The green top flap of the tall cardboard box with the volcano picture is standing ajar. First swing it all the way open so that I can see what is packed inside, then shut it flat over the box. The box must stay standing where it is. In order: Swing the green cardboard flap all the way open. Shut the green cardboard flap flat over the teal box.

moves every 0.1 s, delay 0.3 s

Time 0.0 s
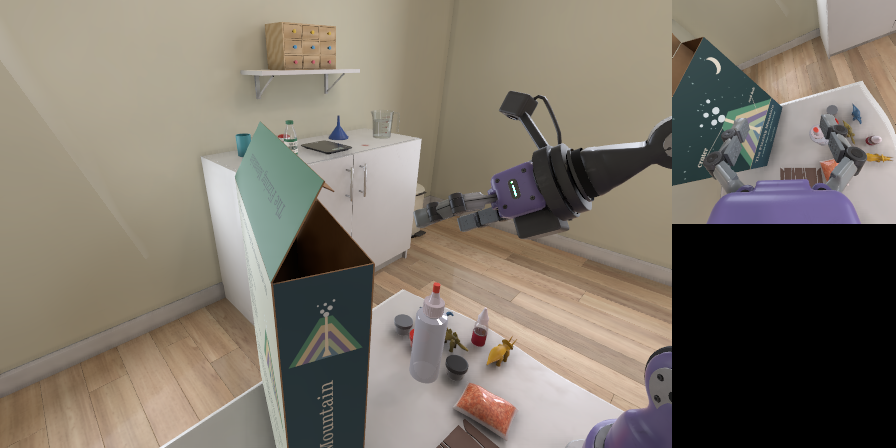C526 R531546342435557551575534557082

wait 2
R498499499
R496497498499500501500
R494496496498500503500
R491494494497500504500
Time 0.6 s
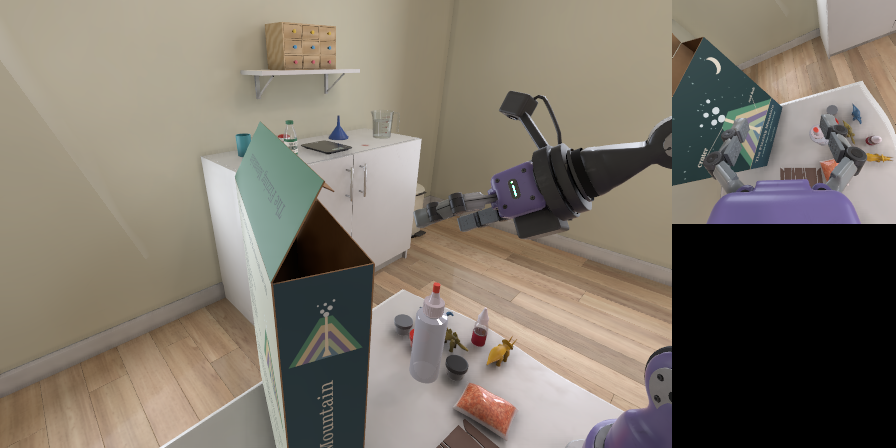C526 R531546342435557551575534557082

R489492492497500505500
R487490490496499506500
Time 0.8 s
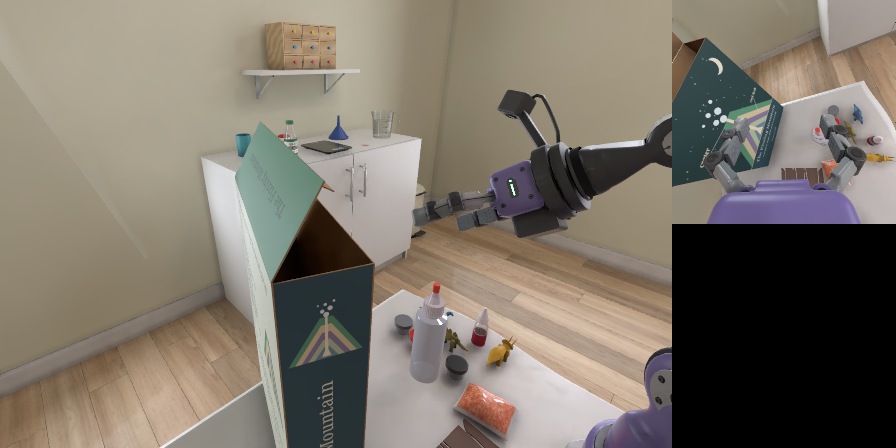C526 R530545342435557550574535557082

R485488488495499507500
R484487485494499507500
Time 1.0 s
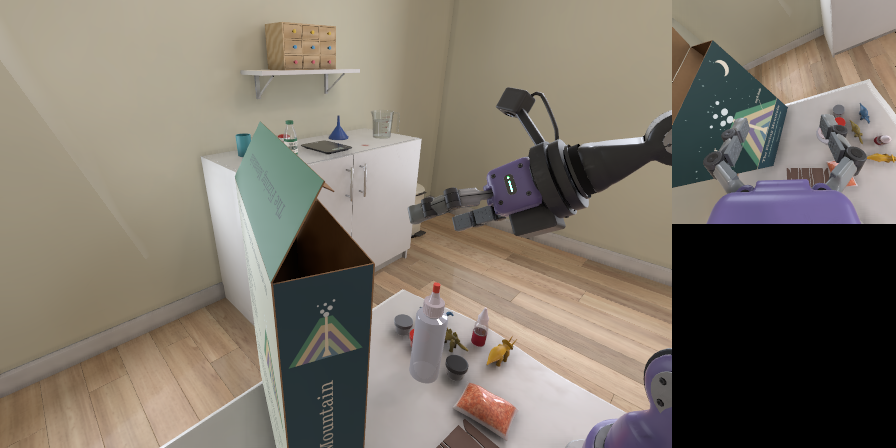C526 R529544341433556549573538556082

R483485482493499509500
R483483480492499510500
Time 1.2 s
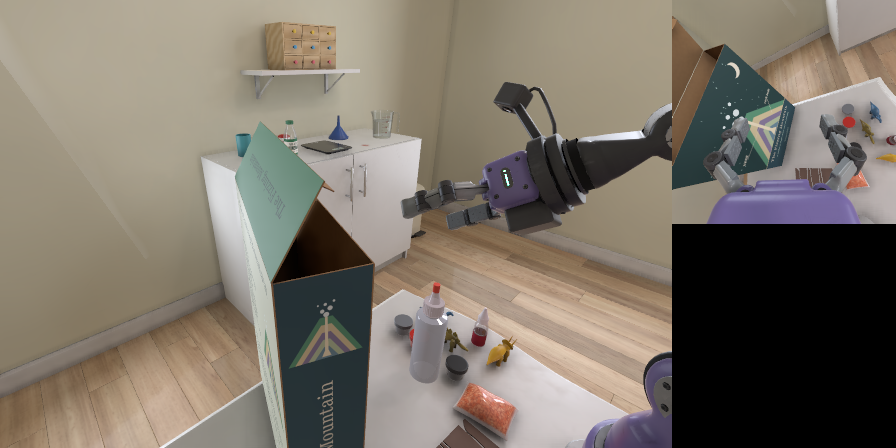C526 R526542339431554547571543555082

R483481478491498510500
R484481476490498511500
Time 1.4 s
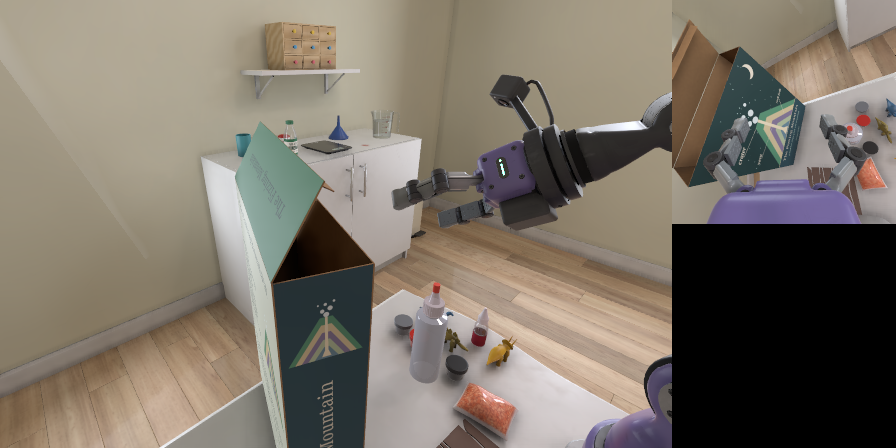C526 R522539335427552544568549554082

R485480475489498512500
R487480473488497512500
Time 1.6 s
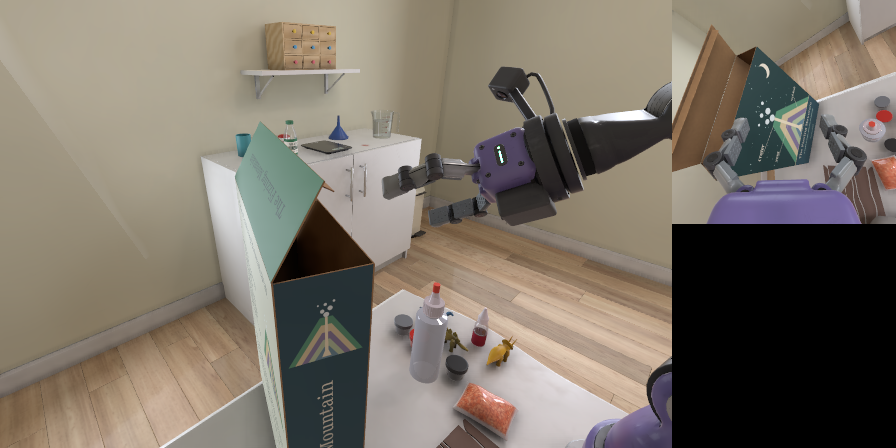C526 R519535331423549541564557551082

R489480472487496511500
R492481473486496510500
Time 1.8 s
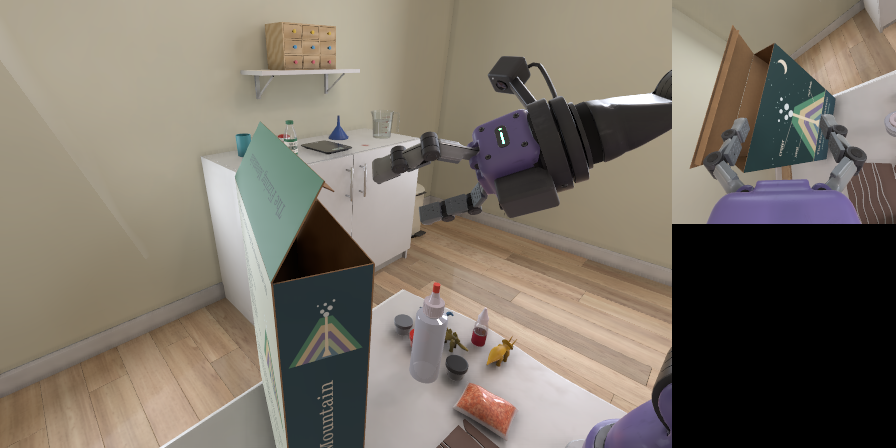C526 R515531326419546536558566547082

R494482474486496509500
R495483476487496508500
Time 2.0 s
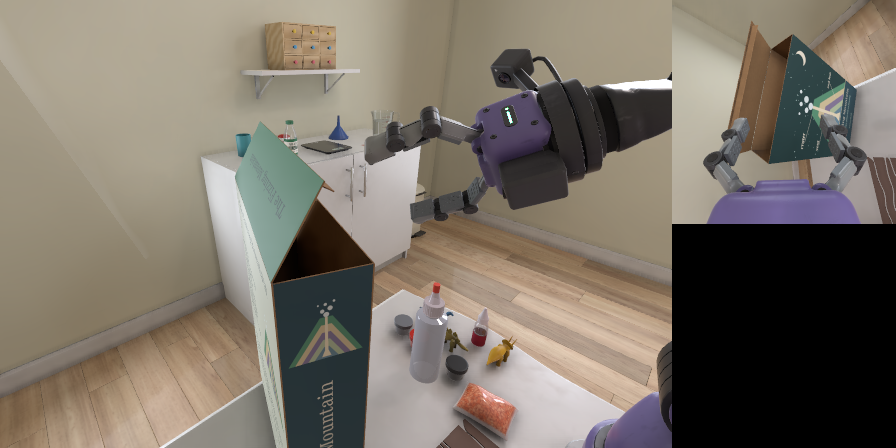C526 R512527320414541530551575541082

R497485478488496507500
R499487481488497506500
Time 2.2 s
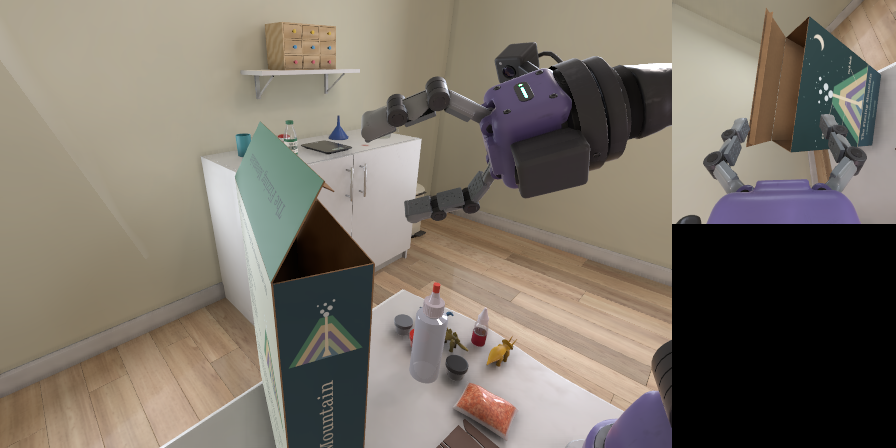C526 R510522314410538524544583534082

R499489484490497505500
R500492487492497503500
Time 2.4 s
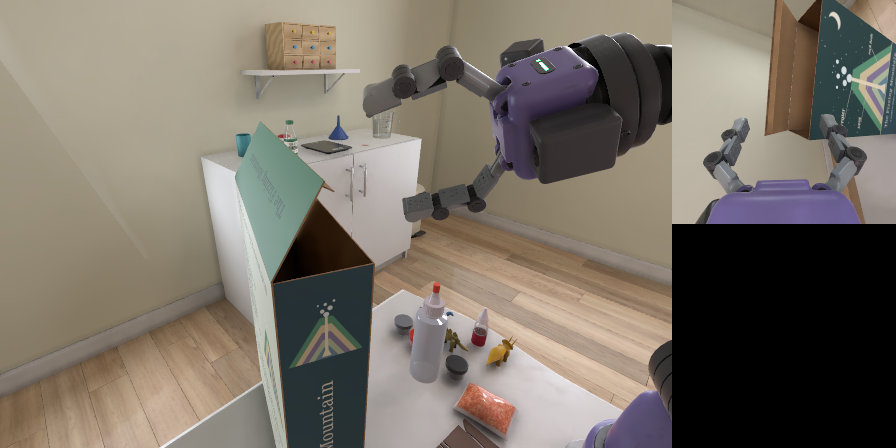C526 R509519309408534517538589527082

R500495490494498502500
R500497494496499501500
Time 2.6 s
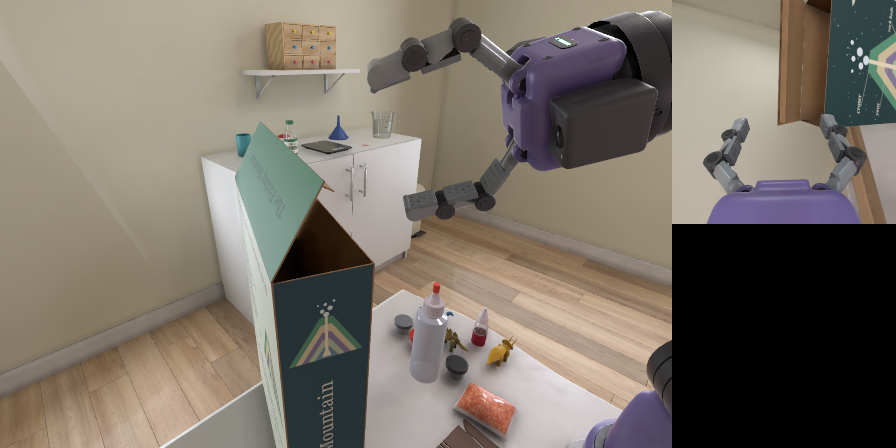C526 R509516305406531512533592519082

hold
hold
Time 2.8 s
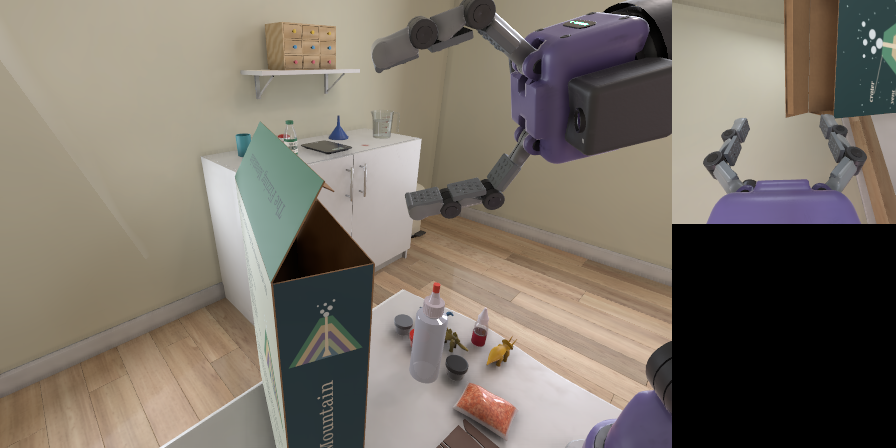C526 R509514302405529508530594514082

R494507501500500500460
R488513502500500500460
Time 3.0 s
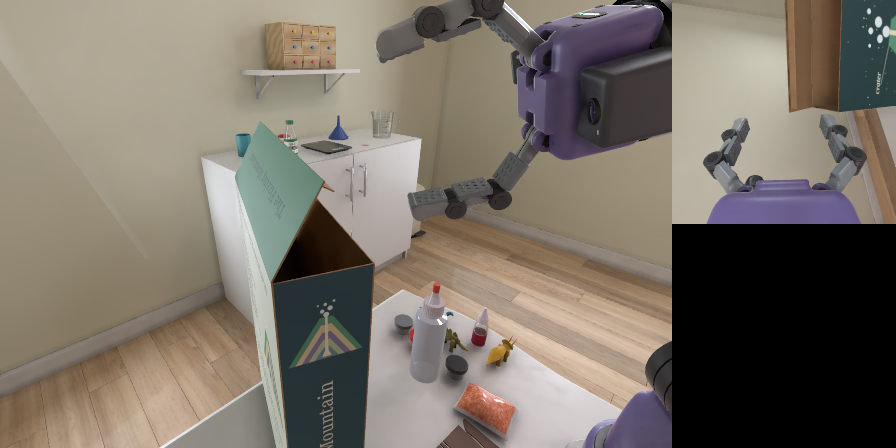C526 R509513301404529506529595511082

R485514502500501500460
R484512501
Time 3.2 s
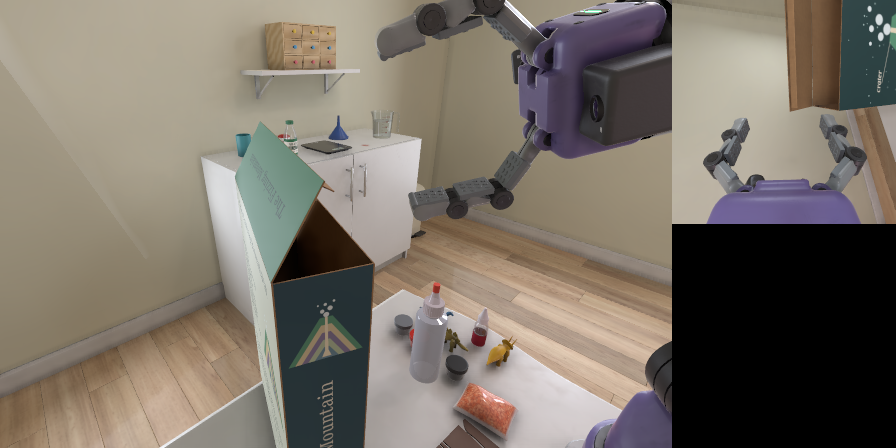C526 R509513301404529506529595510082

R487508501
R490504501500500500460
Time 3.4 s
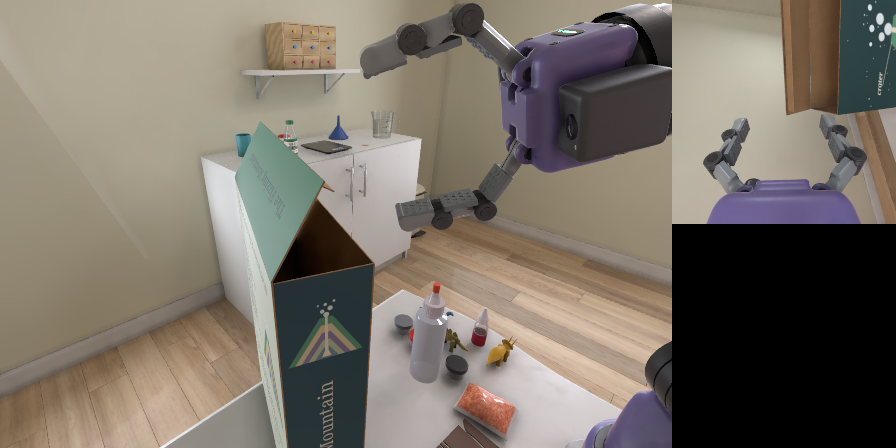C526 R506516301404529506529595510082

R495502501500500500476
hold
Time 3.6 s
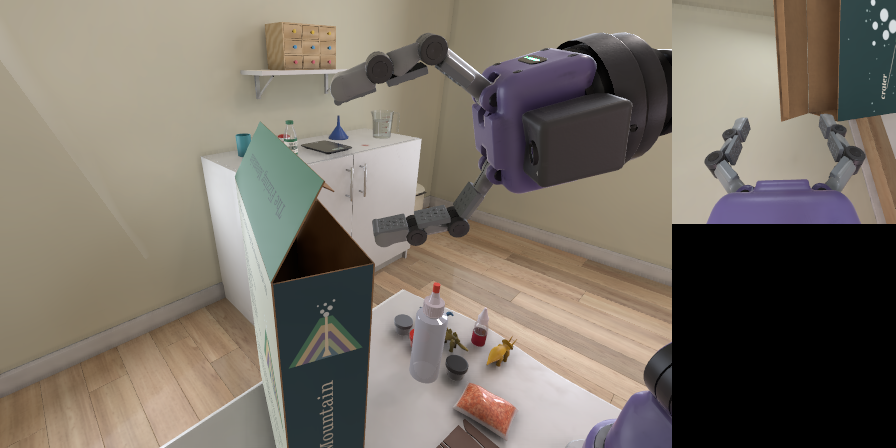C526 R503518301405529507530595510076

R500500500
hold
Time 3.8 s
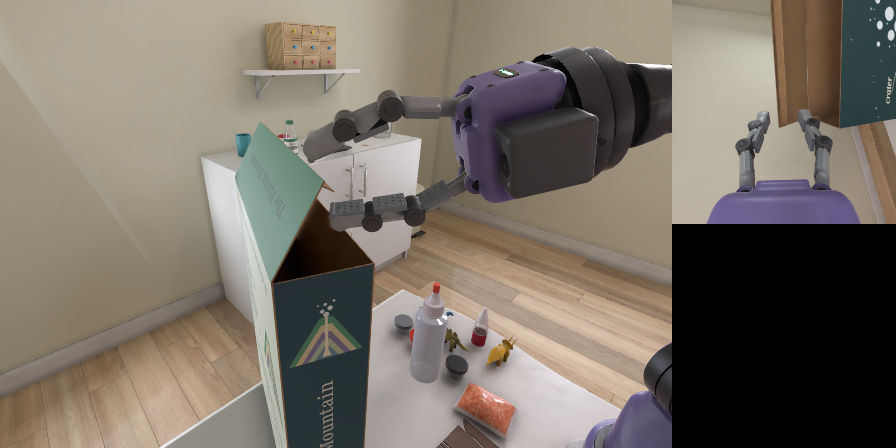C526 R500520301405529507530595510041

hold
hold
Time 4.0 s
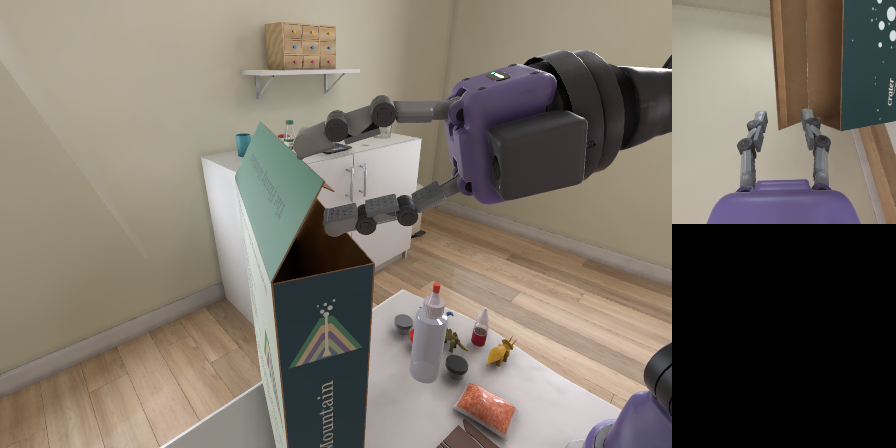C526 R500520302405529507530595510040

R500500500500500500477
hold
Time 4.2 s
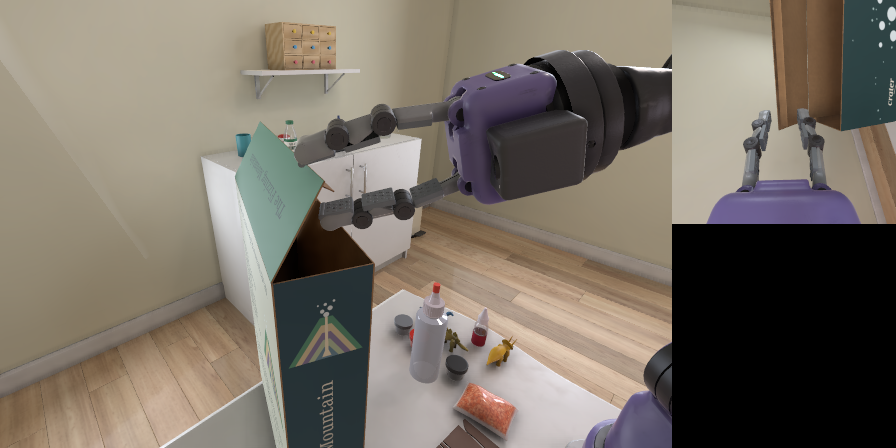C526 R500520302405529507530595510032

hold
R500500500500500500497
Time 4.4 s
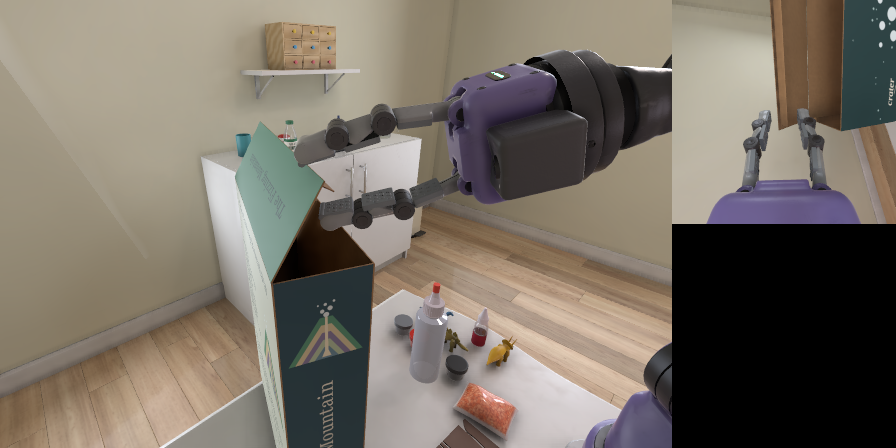C526 R500520302405529507530595510032

hold
hold
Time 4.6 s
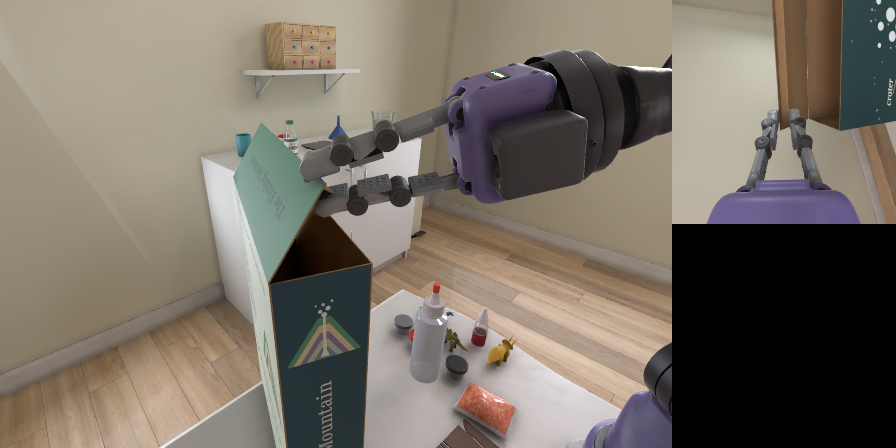C526 R500520302405529507530595510011

R499499500501499498500
R497498499502498494500
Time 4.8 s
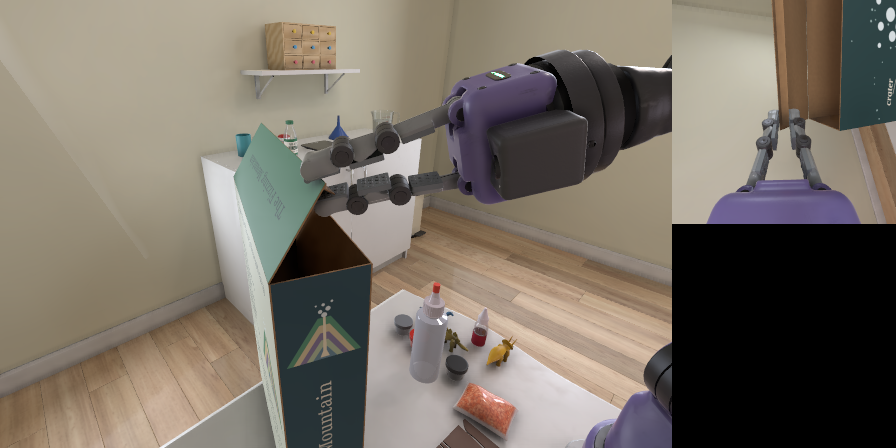C526 R500520302405529507530595510011

R494496498503498489500
R492496497504497486500
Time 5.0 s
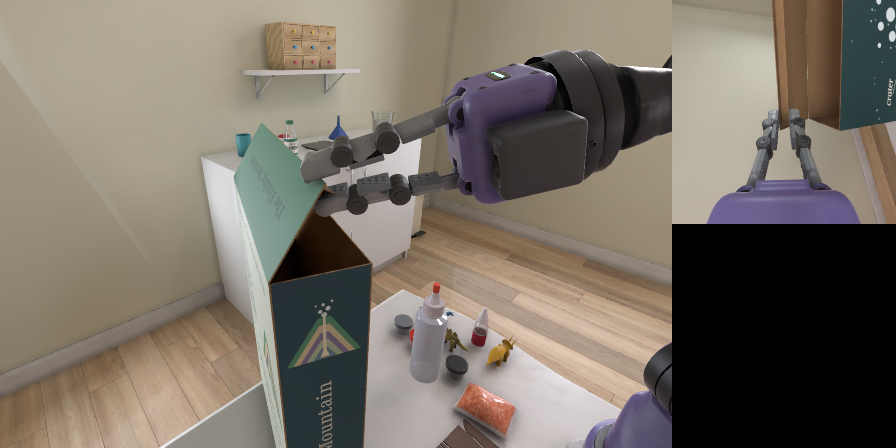C526 R500520302405529507530595510011

R492496497504497484500
R491497497504497484500
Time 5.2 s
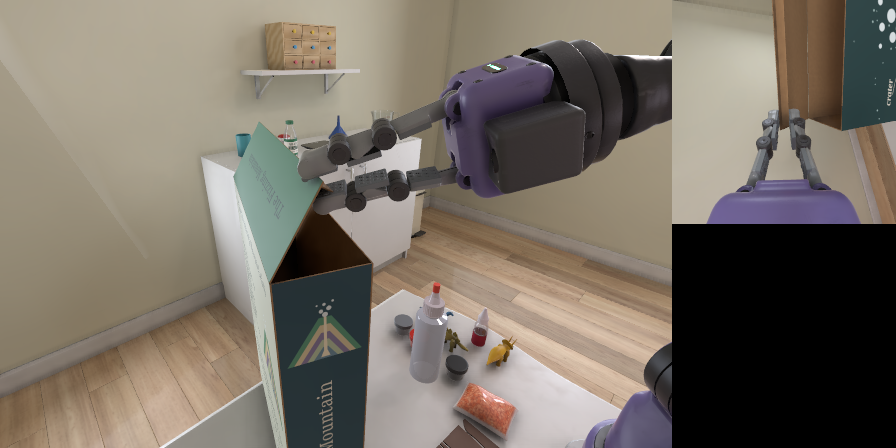C526 R500519301406533506533594512011

R490497497503496484500
R490498498502496484500
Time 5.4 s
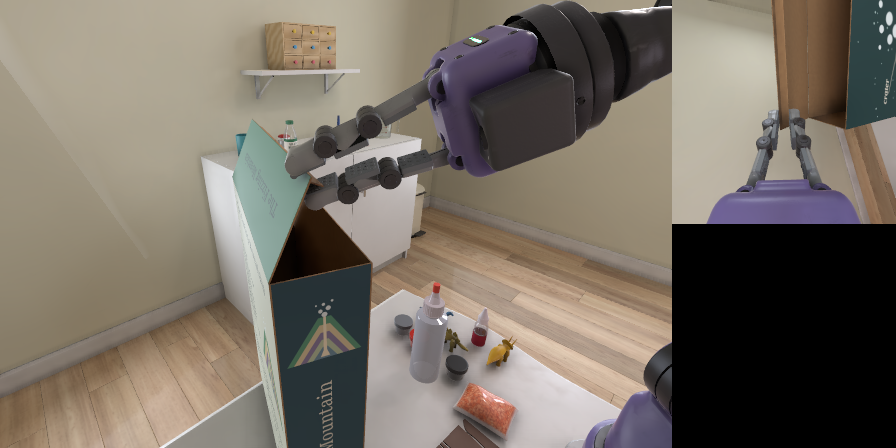C526 R498518301410543505543589515011

R490499498502496483500
R490500497502496483500
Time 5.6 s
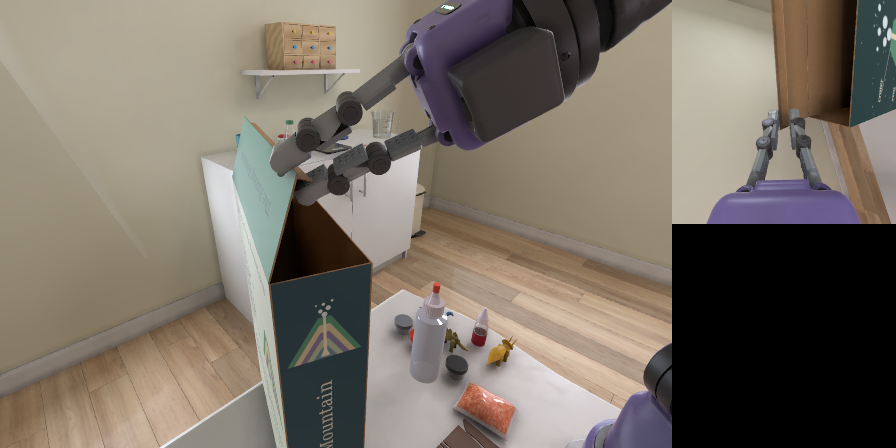C526 R496517300416554505553582519011

R489501497502497483500
R488502497501497483500
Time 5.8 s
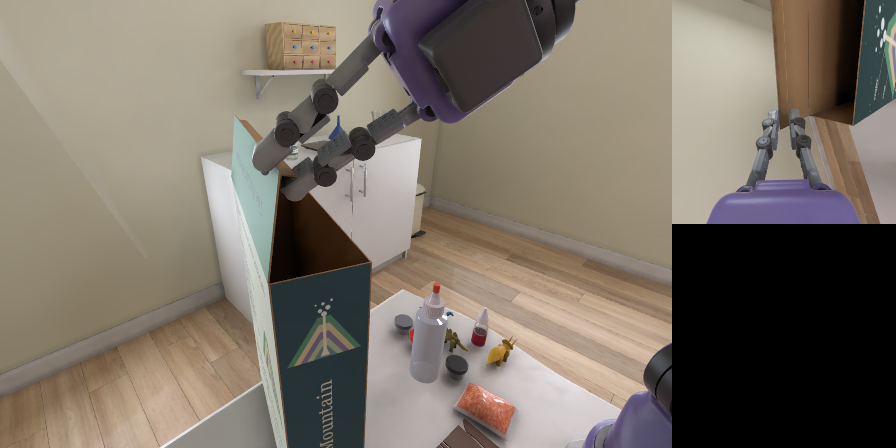C526 R494516300423564503563575523011

R486503496501497483500
R485504496501497483500
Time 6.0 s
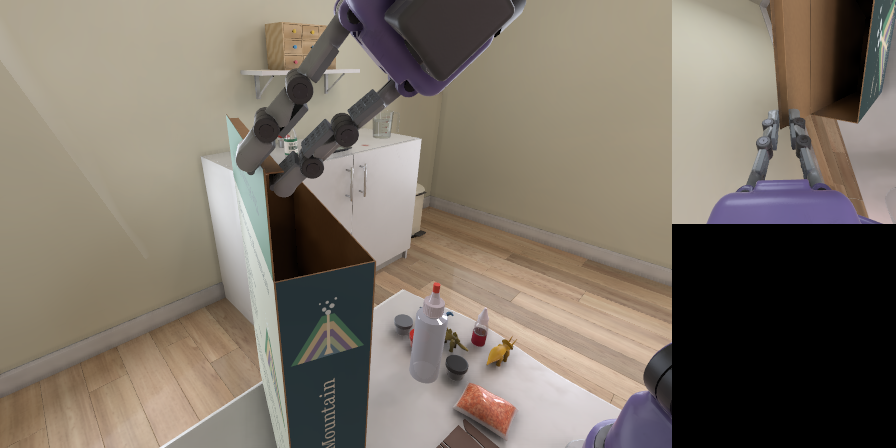C526 R492516299432573502571566526011

R484505495500498486500
R486505495500499490500
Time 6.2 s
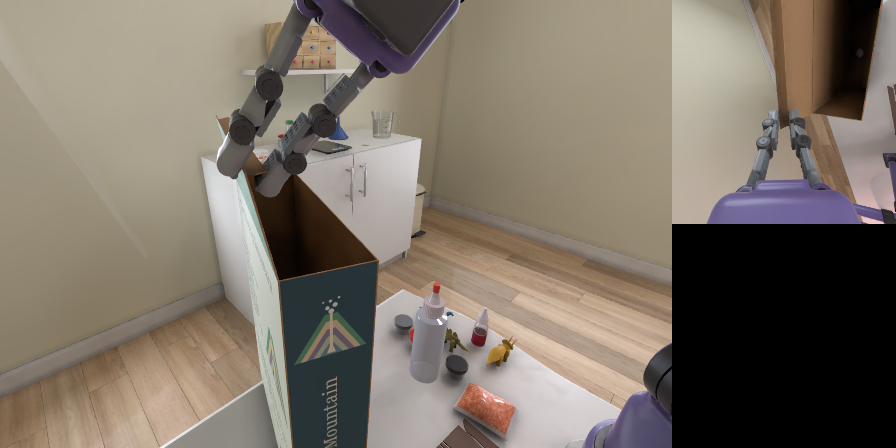C526 R489515298442581501578556529011

R491503497500499494500
R496501499500500498496
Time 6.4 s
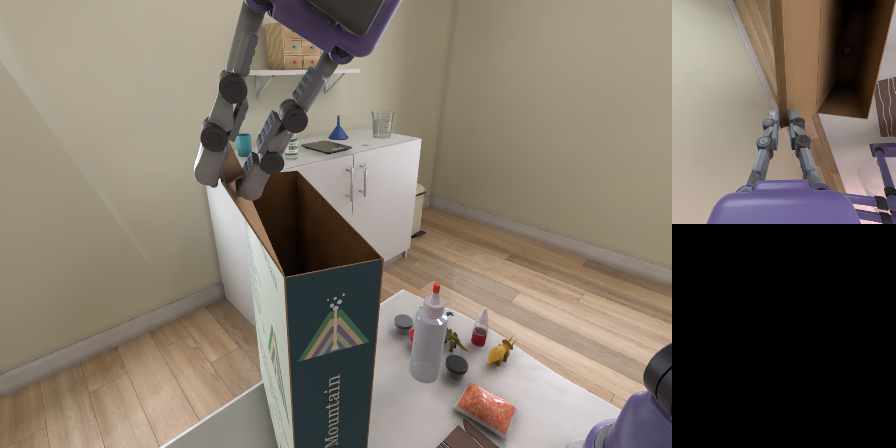C526 R486516297453588501584544531010

R498500499500500500509
R500500500
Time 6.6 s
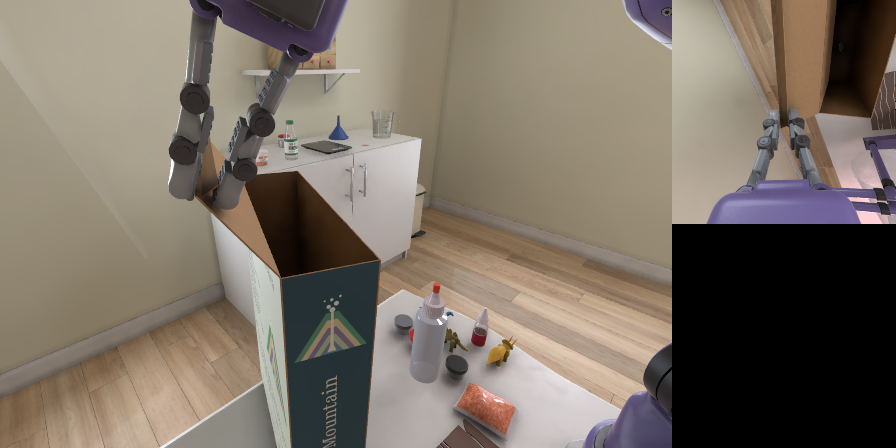C526 R483517296461592500587537532010

hold
R500500500500500500490
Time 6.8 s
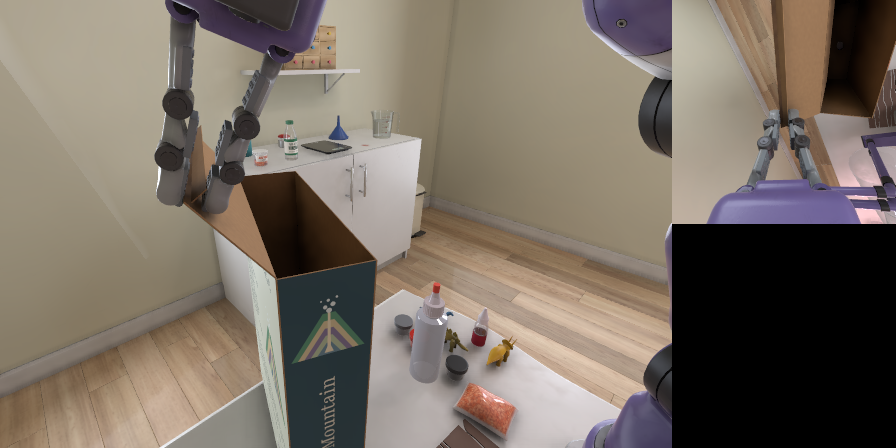C526 R482518296462593500588536532009

R500500500500500500509
hold
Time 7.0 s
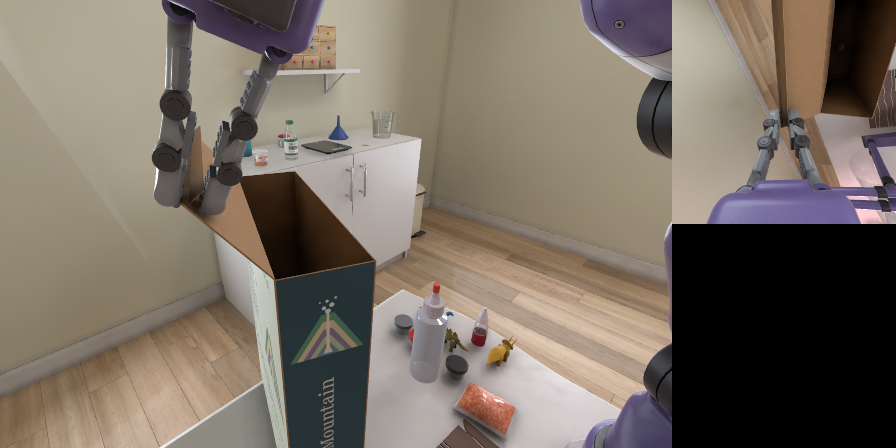C526 R482518296462593500588536532009

hold
R496502499500500500510
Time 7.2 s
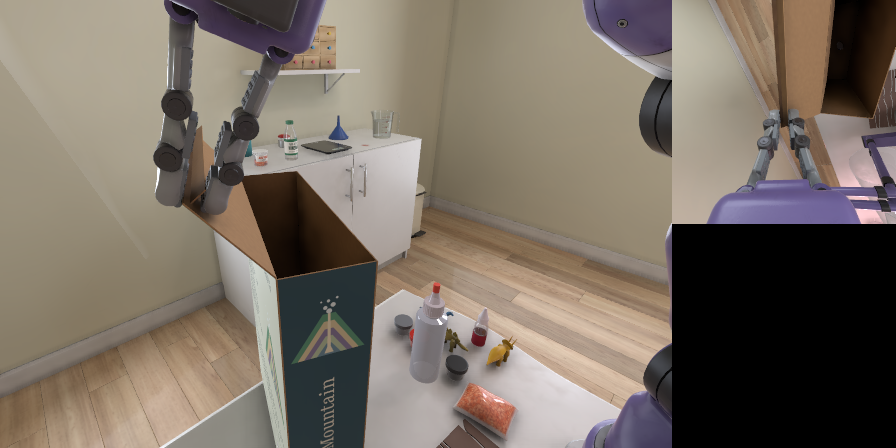C526 R482518296462593500588536532009

R492505497500500499506
R490508496
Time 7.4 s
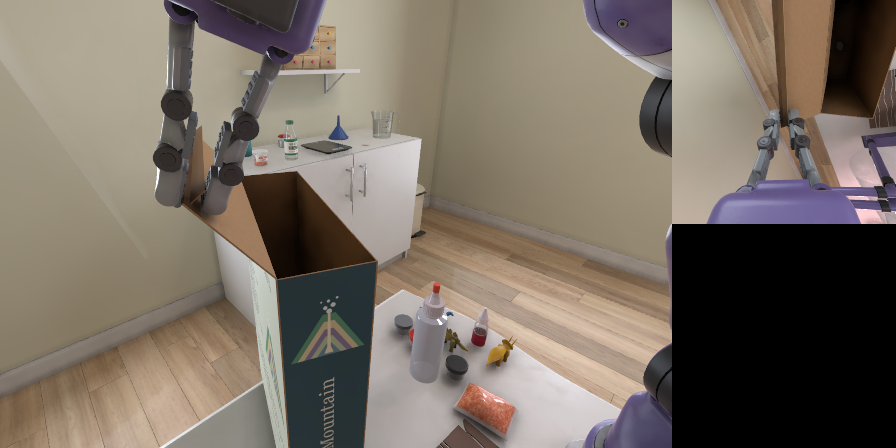C526 R482518296462593500588536532009

R490511496499500499500
R491514497499499498500
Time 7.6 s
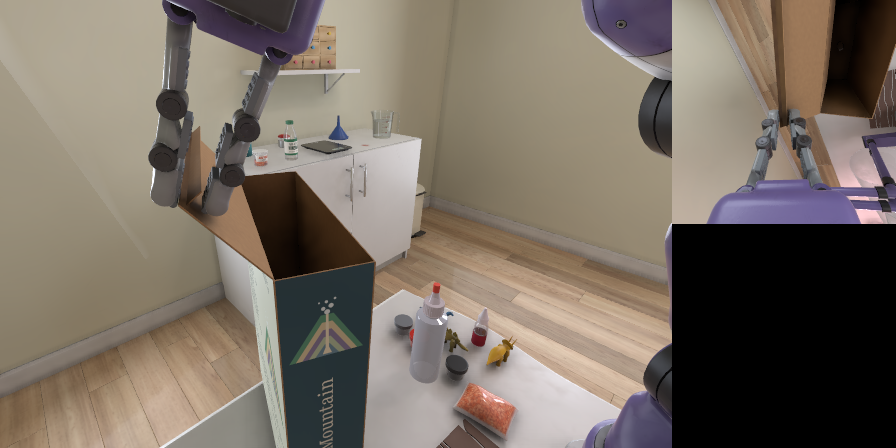C526 R481518296462593500588536532019

R492514497500499498500
R494512498500500498497
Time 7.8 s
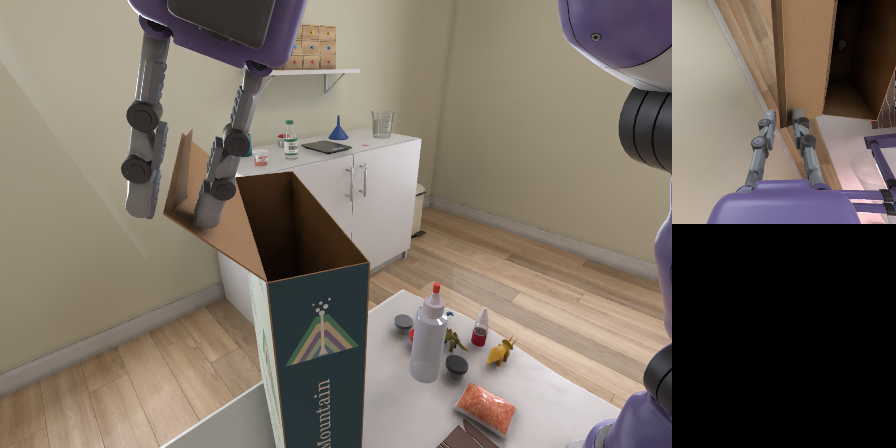C526 R479520295463593500588535532020

R496509499
hold
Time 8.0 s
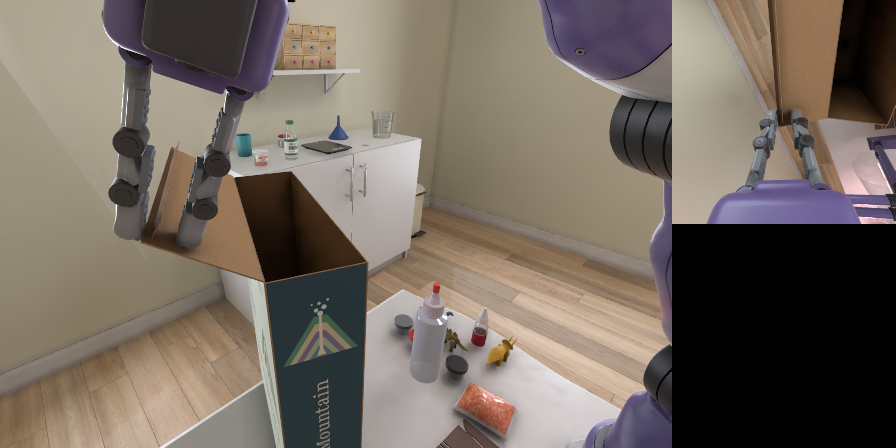C526 R477523294465594499588534532017

R500501500
hold
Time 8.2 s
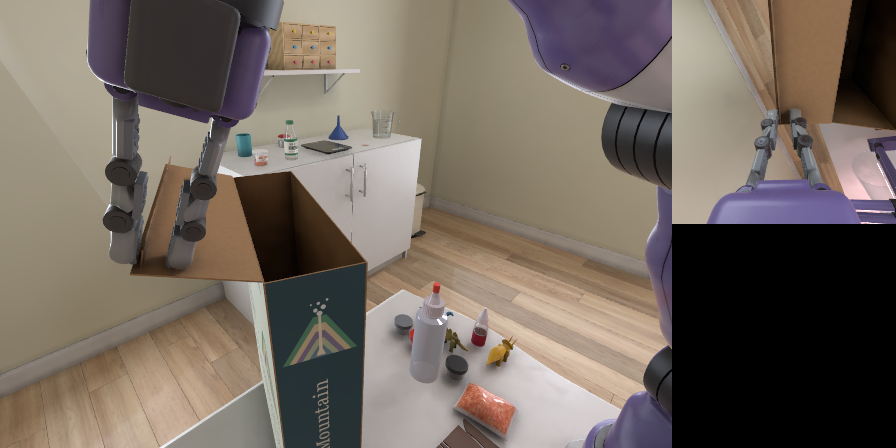C526 R476526294466594499589532533014

hold
hold
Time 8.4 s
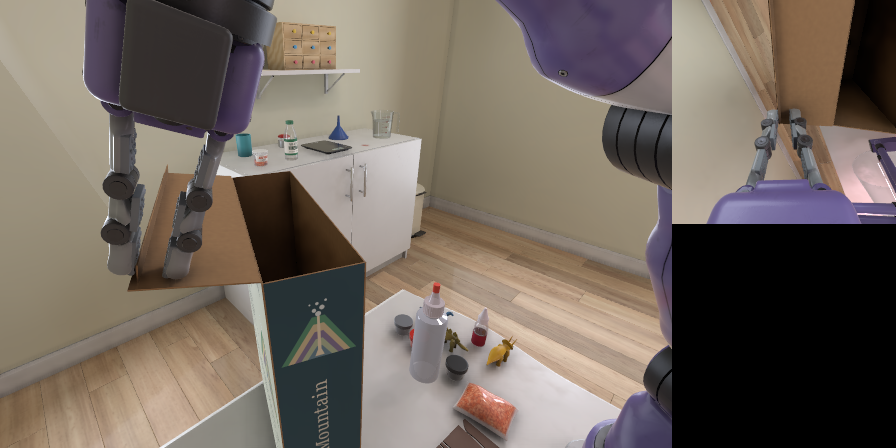C526 R475527294466594499589532533014

R500500500500500500486
hold
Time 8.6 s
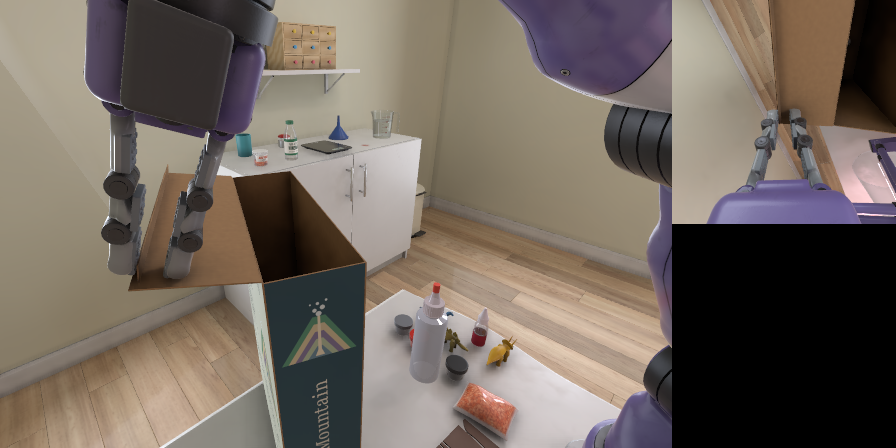C526 R475527294466594499589532533014

hold
hold
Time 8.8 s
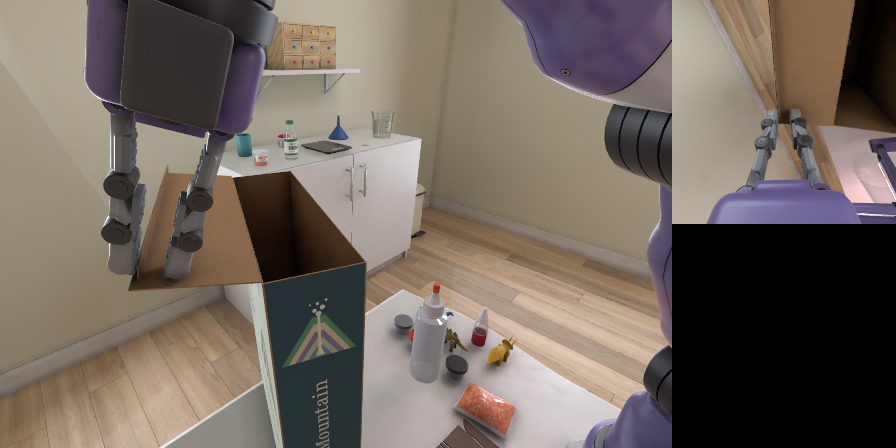C526 R475527294466594499589532532014

hold
hold
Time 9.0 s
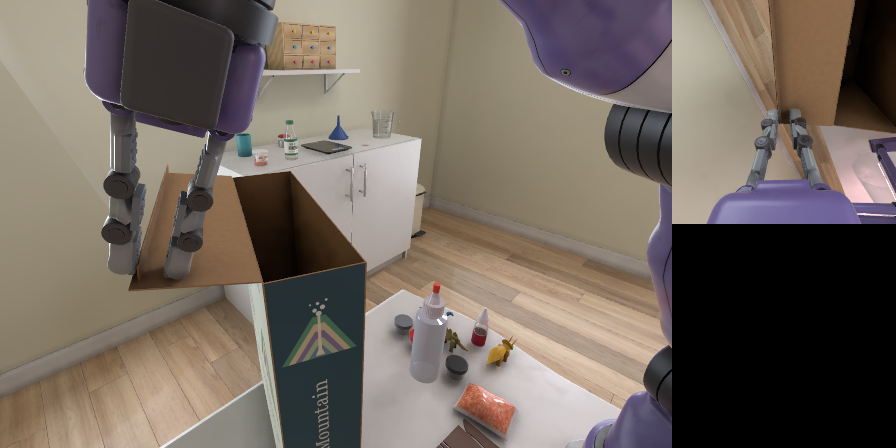C526 R475527294466594499589532533013

hold
R500498500500500503500
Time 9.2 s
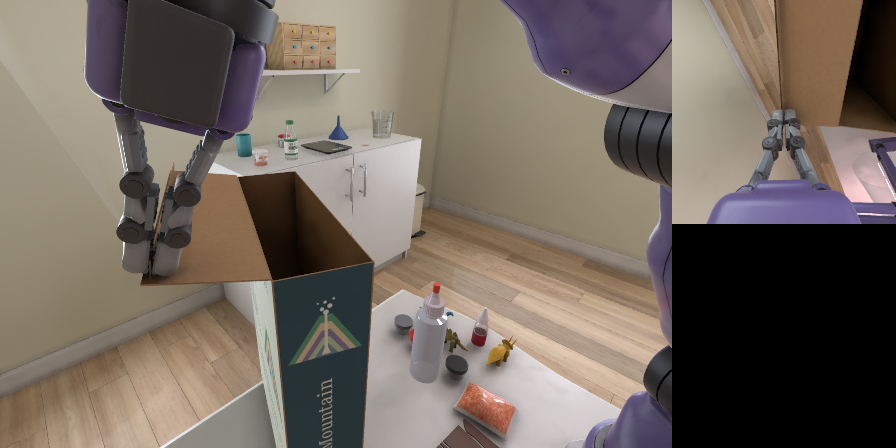C526 R475527294466594499589532533001

R502494501499501507500
R505491502499502512500
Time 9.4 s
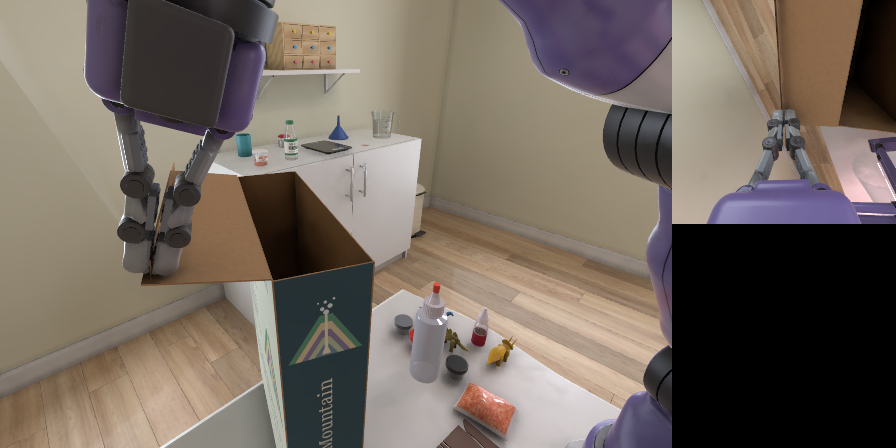C526 R476526294466594499589532533000

R507489503498502517500
R508489505497501518500
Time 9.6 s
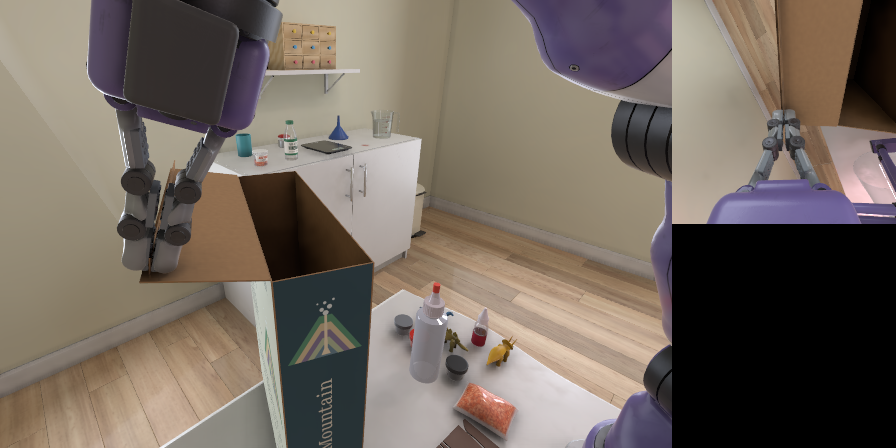C526 R476526293464593499588535532000

R509490505495500518500
R509491505495500518500
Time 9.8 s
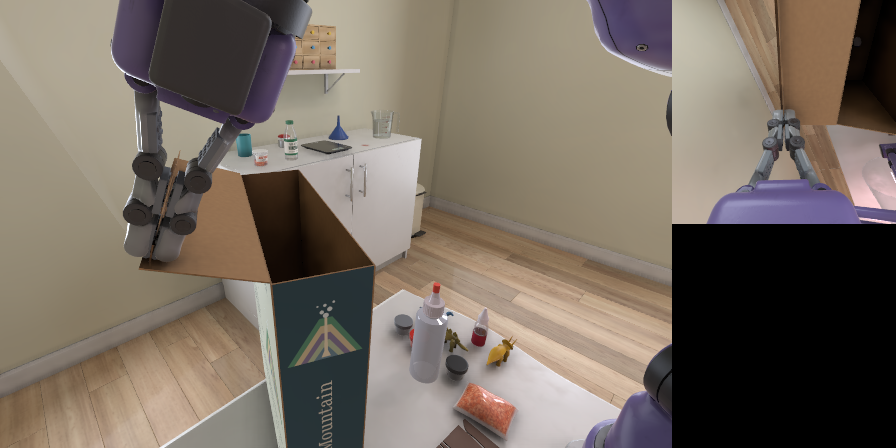C526 R477523293454589499585544530000

R510493504495500517500
R510495504495500517500
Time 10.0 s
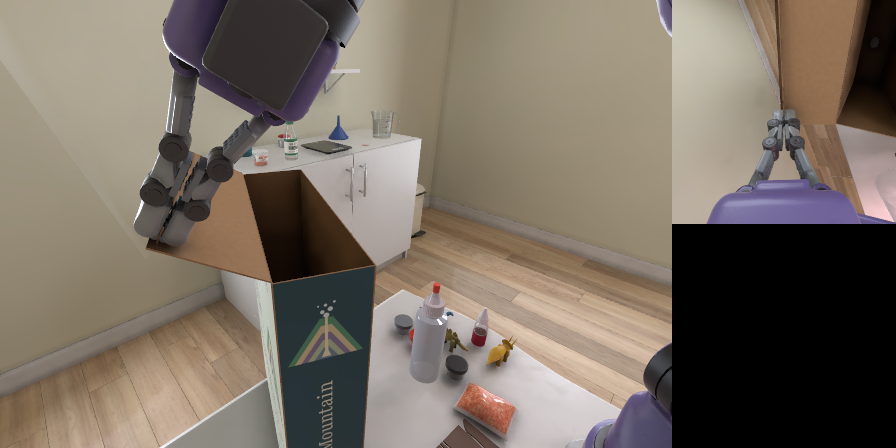C526 R479521294442582496578556528000

R510495504494500517500
R509496504494500517500
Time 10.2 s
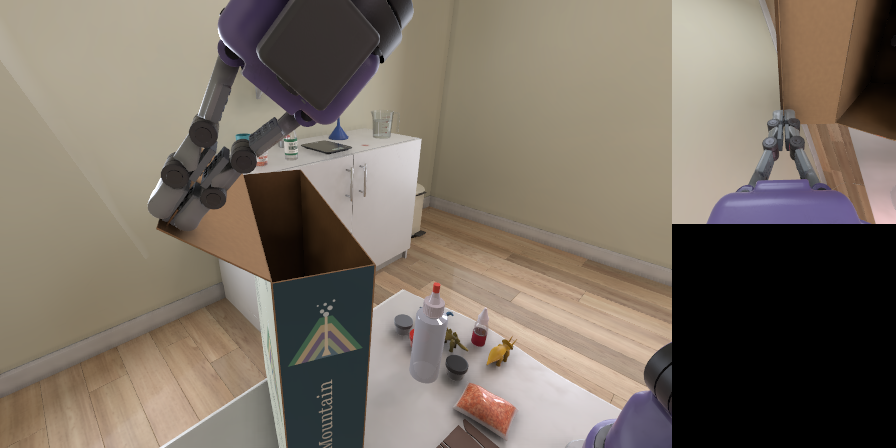C526 R481519295432573492569568525000

R509497504494500517500
R510499504494500516500
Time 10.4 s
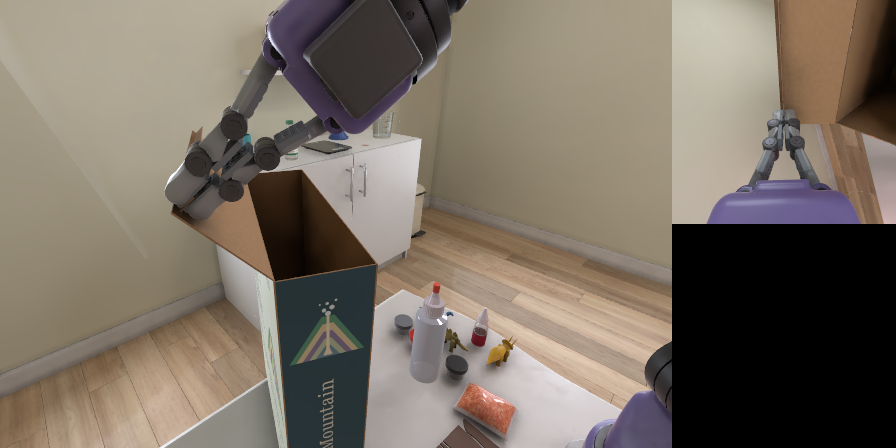C526 R483518296423562489559578521000

R510499504494501516500
R510500504494501516500
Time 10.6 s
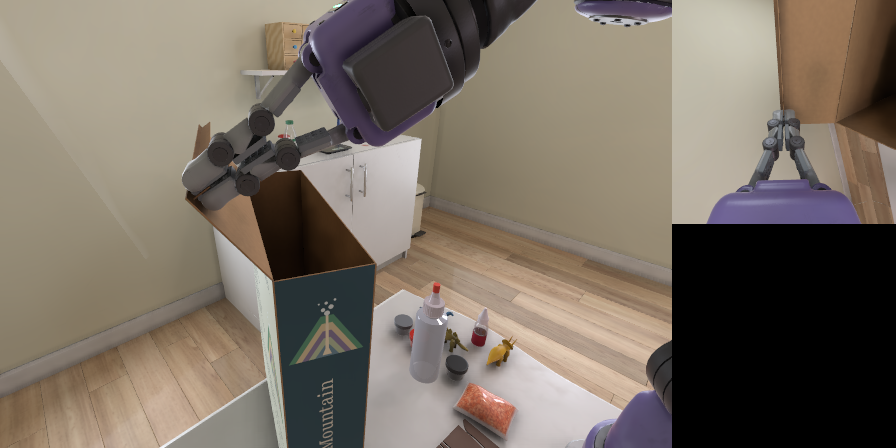C526 R485517297415551486548586517000

R510501504494500516500
R509502504495500514500
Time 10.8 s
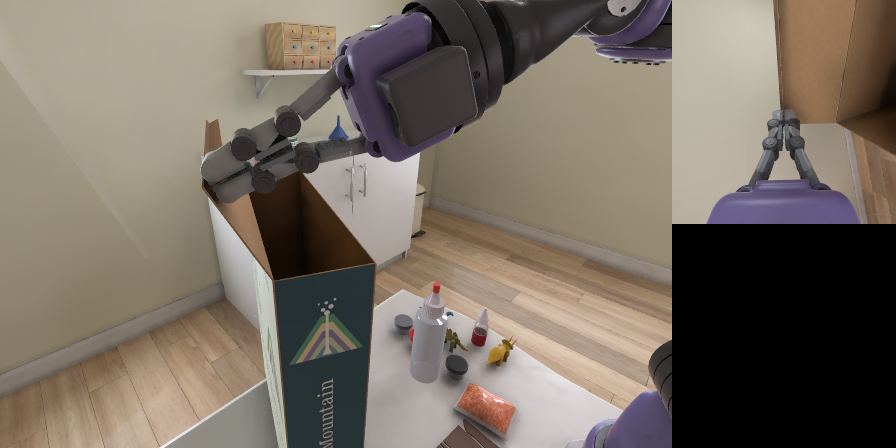C526 R487517298409538484536592513000

R507502503496500510500
R505502502498500506500
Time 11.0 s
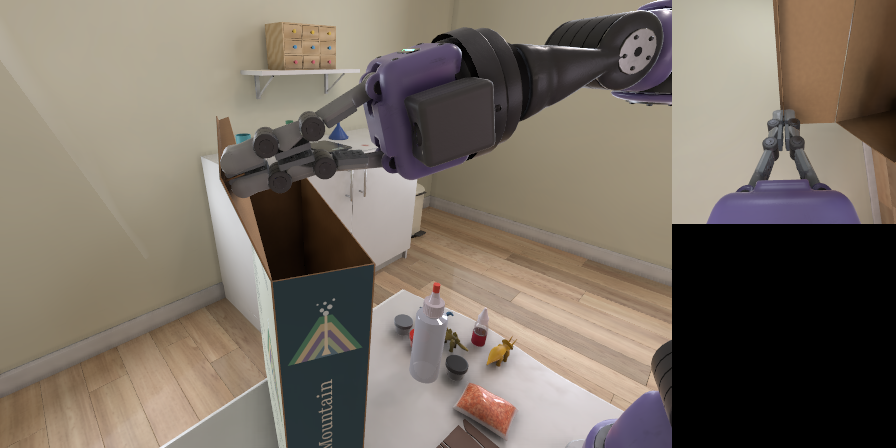C526 R490517299405524483523597508000

R502502501499500502500
hold
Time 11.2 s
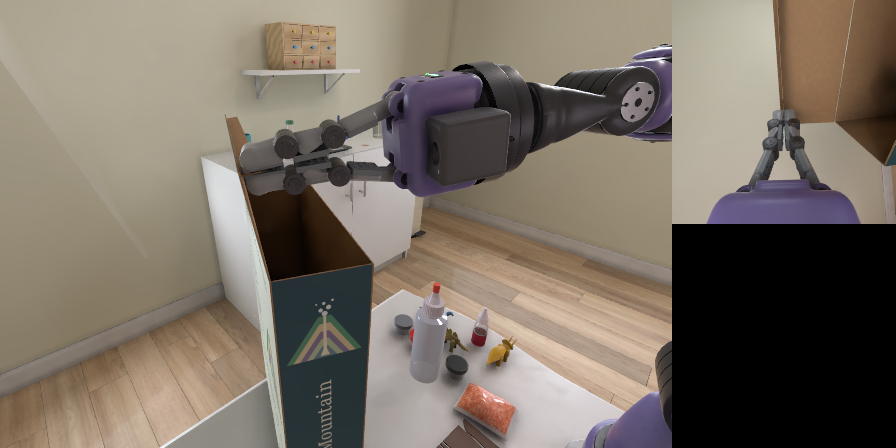C526 R492517299402513482512599504000

hold
R499501500500500499534
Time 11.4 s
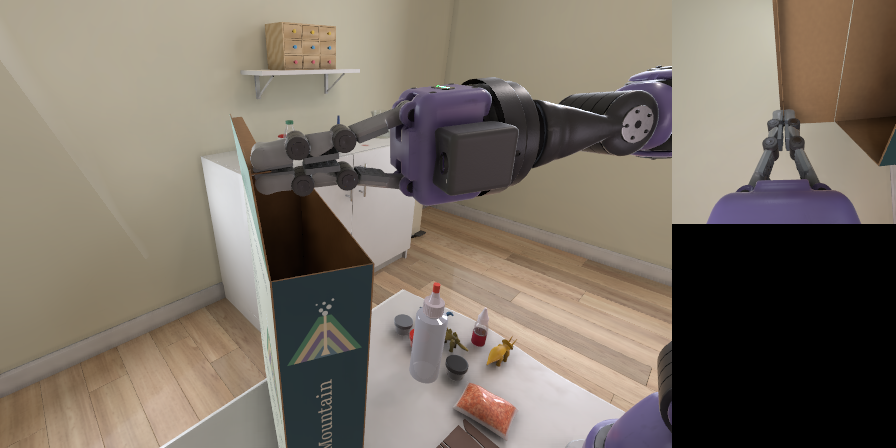C526 R492517300402508482508600503000

hold
hold
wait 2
